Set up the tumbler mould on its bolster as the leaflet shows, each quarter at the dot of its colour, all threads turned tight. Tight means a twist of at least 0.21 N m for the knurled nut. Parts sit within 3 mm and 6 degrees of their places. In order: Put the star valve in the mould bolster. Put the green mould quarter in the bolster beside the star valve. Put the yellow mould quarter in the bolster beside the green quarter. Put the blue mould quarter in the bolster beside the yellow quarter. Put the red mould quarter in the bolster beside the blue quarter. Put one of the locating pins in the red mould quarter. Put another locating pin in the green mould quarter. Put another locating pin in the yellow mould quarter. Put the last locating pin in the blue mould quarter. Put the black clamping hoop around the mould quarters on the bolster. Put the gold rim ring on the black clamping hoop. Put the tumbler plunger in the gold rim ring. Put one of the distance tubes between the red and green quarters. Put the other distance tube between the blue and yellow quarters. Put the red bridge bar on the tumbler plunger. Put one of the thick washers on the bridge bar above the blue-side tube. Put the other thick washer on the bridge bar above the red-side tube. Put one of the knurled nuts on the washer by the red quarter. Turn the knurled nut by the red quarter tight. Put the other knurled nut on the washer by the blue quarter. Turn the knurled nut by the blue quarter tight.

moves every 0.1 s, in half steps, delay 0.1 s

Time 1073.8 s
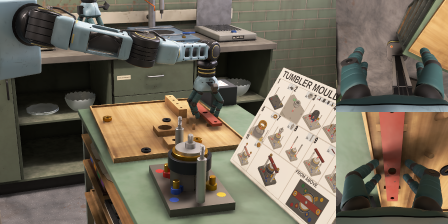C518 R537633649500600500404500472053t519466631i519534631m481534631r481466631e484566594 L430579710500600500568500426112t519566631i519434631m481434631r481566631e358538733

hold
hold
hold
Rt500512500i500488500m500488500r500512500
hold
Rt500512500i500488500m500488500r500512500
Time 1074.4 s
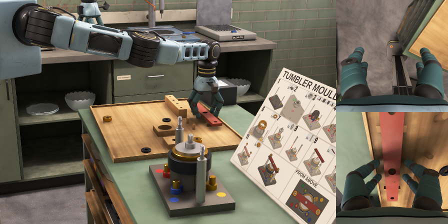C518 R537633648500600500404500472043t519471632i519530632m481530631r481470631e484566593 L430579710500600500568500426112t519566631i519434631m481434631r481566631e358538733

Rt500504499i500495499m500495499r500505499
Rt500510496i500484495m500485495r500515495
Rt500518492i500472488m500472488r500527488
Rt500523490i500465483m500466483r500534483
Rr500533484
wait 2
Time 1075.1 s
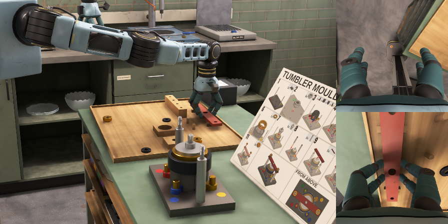C518 R537633648500600500404500472028t519479630i519522631m481522630r481478630e484566593 L430579710500600500568500426112t519566631i519434631m481434631r481566631e358538733

hold
R495494498
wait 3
R495470494
R493444481499502498500
R489418450
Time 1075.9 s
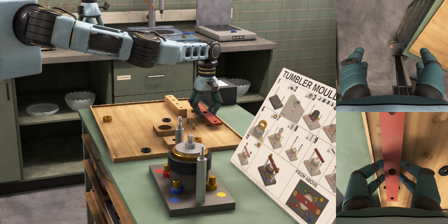C518 R537632648500600500404500472028t519479630i519522631m481522630r481478630e484566593 L430579710500600500568500426112t519566631i519434631m481434631r481566631e358538733

R482404411
R477404376
R472410352501502502500
R470422339
R470430335
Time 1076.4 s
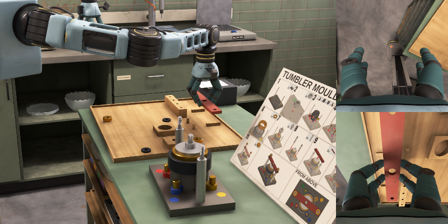C518 R534615628501600500404501473028t519479630i519522631m481522630r481478630e486560571 L430579710500600500568500426112t519566631i519434631m481434631r481566631e358538733

R470438333498502501500
R469442331
R468446329498502501500
R467448328
R469450327
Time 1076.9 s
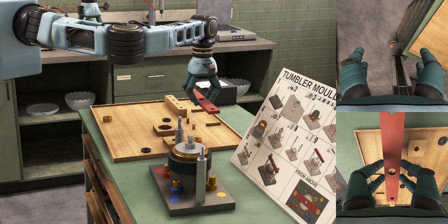C518 R529605596501600500403501474028t519479630i519522631m481522630r481479630e476553543 L430579710500600500568500426112t519566631i519434631m481434631r481566631e358538733

R469452327498502501500
R469452327
R469454327e411466434
R469456327500502500500e414474444
R469460327
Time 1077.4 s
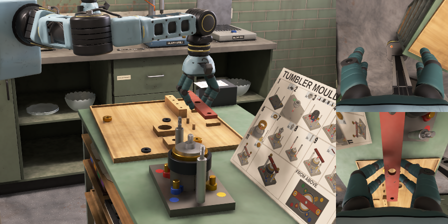C518 R524596562501600500403501475028t519479630i519522631m481522630r481479630e458544525 L430579710500600500568500426112t519566631i519434631m481434631r481566631e358538733

R469466331500504500500t499521492i500466483
R469472337
R472480356
R475490377498502501500
R480504407
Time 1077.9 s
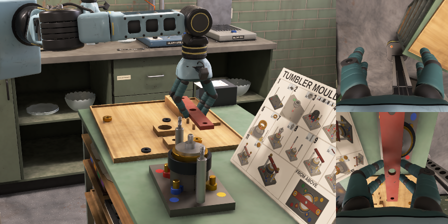C518 R519592533501600501403501476028t518479630i519522631m481522630r481479630e443540517 L430579710500600500568500426112t519566631i519434631m481434631r481566631e358538733

R488514437
R492514464
hold
hold
hold
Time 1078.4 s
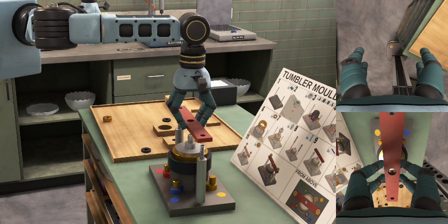C518 R517595520500600500403500477028t518479630i519522631m481522630r481479630e440539516 L430579710500600500568500426112t519566631i519434631m481434631r481566631e358538733

hold
hold
hold
R496494502
R497494504
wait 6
R496498500
R496502500501500502500
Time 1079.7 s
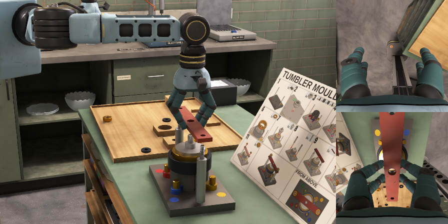C518 R517595520500600500403500477028t518479630i519522631m481522630r481479630e440539516 L430579710500600500568500426112t519566631i519434631m481434631r481566631e358538733

R497506499e510510502
R498508501
R498510501
R496510502
R496510500
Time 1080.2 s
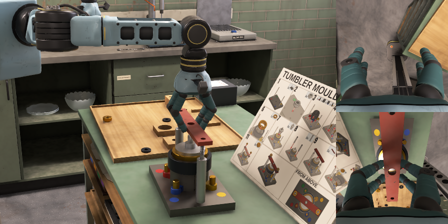C518 R518597520499600500403499477028t518479630i519522631m481522630r481479630e441540516 L430579710500600500568500426112t519566631i519434631m481434631r481566631e358538733

R496510500
R496510500t501520492i499466482m499466483r499532484
R496510500
R496510502
R496510502
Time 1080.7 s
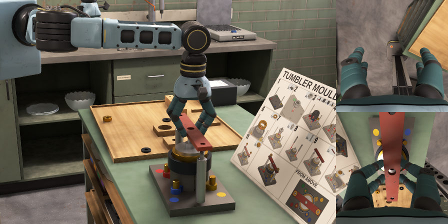C518 R517600520499600500403499477028t519479630i519522631m481522630r481479630e441541516 L430579710500600500568500426112t519566631i519434631m481434631r481566631e358538733

R496510500
R496510500
R496510500
R496510502
R496510500
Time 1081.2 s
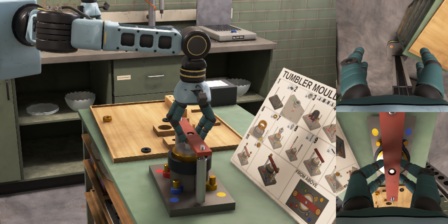C518 R517603520499600500403499477028t519479630i519522631m481522630r481479630e441541516 L430579710500600500568500426112t519566631i519434631m481434631r481566631e358538733

R496508500
R496510500
R498506501
R498502501
hold
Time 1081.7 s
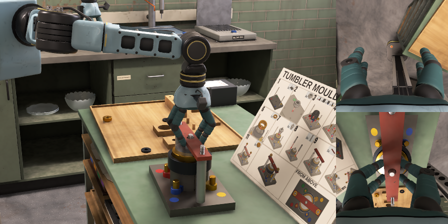C518 R517606520499600500403499477028t519479630i519522631m481522630r481479630e441541516 L430579710500600500568500426112t519566631i519434631m481434631r481566631e358538733

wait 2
Rt499519493i499468483m499468484r499531485
R496498500t500509497i500483494m500484494r500516494
R496496500t500499500i500501500m500501500r500499500
R496480500t500498500i500502500m500502500r500498500
R496462500t500496500i500504500m500504500r500496500
R496452500i500503500m500503500r500497500
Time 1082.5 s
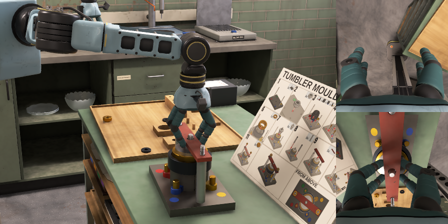C518 R517606520499600500403499477032t519477630i519524631m481524631r481476631e441541516 L430579710500600500568500426112t519566631i519434631m481434631r481566631e358538733

R496454502i500503500m500503500r500497500
R498468501t500498500r500497500
Rt500498500i500502500m500502500
Rt500498501
hold
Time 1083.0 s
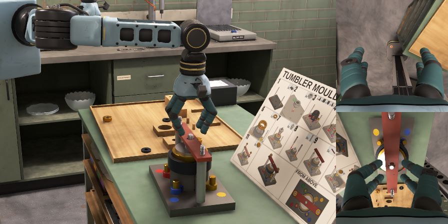C518 R517598520499600500403499477039t519473630i519528631m481528631r481473631e441540516 L430579710500600500568500426112t519566631i519434631m481434631r481566631e358538733

Rt500499501r500499501
hold
Rt500499500i500501500m500501500
Rt500494502i500506502m500506502r500494502
Rt500482502i500518503m500518503r500482502
Rt500472501i500529502m500529502r500471501
Rt499472499i500531499m500532499r500468499
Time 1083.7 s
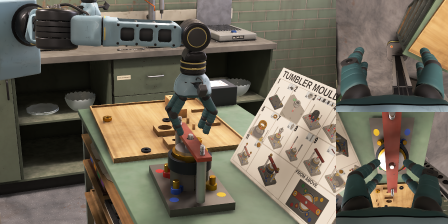C518 R517598520499600500403499477052t519465633i519534632m481534632r481466633e441540516 L430579710500600500568500426112t519566631i519434631m481434631r481566631e358538733

Rt499479497i500524497r500476497
Rt500488498
hold
Rt500498500
R495496503t500506500i500494500m500495500r500506500
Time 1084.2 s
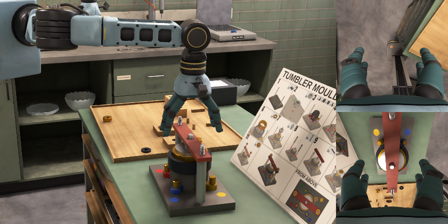C518 R517598520499600500403499477112t519434631i519565631m481565631r481434631e441540516 L430579710500600500568500426112t519566631i519434631m481434631r481566631e358538733

R485486520500496500500t500512500i500488500m500489500r500512500e494506496
R473476541500490500500t500511500i500488500m500489500r500512500
R452478580500480500500t500511500i500489500m500490500r500511500
R434488613500470500500t500511500i500489500m500490500r500511500
R418504641500464500500t500511497i500489497m500490499r500511497e464498490
